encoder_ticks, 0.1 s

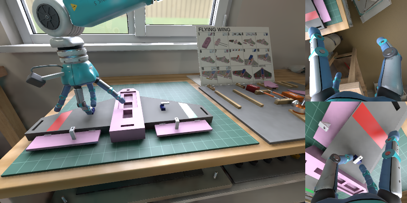R joints 93 15 -93 58 -79 77 -103, 524 -25 46, -2 -6 -100, 95 -32 0, 26, tips 0 -19 123, 89 0 115, 0 20 123, -90 0 113. L joints 92 73 -77 119 -77 86 -102, 402 255 196, 1 1 -100, -97 -23 -1, 122, tips 0 68 123, 93 0 111, 0 -68 123, -96 0 109. Torso joints 410. Base. Head -26 28. Camera 159 -41 231, 79 -40 -46, -45 -90 0
3107,2221,986,2703,1149,2920,881,26,0,-19,123,89,0,115,0,20,123,-90,0,113,3093,2874,1175,3397,1173,3028,891,122,0,68,123,93,0,111,0,-68,123,-96,0,109,410,0,0,2048,1747,2362

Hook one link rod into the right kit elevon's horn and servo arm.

3128,2263,989,2757,1163,2930,921,28,0,-21,123,93,0,112,0,20,123,-94,0,111,3093,2872,1174,3397,1172,3027,892,121,0,68,123,96,0,108,0,-67,123,-96,0,109,411,0,0,2048,1747,2362
